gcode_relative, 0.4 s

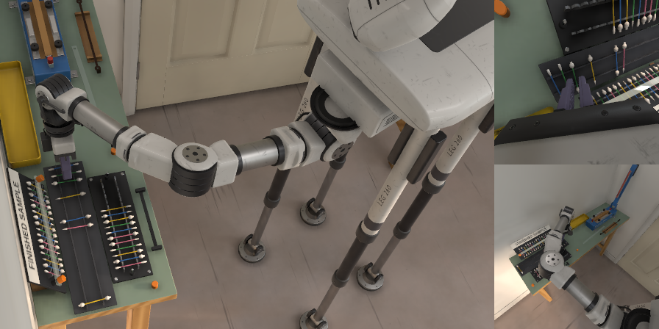R 732 -331 846, 11 32 -94, 36 87 34, 10. Camera 1195 551 2441, -44 -34 -83, -77 62 15

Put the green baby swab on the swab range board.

G91 G1 X-0.1 Y-1.1 Z-1.5
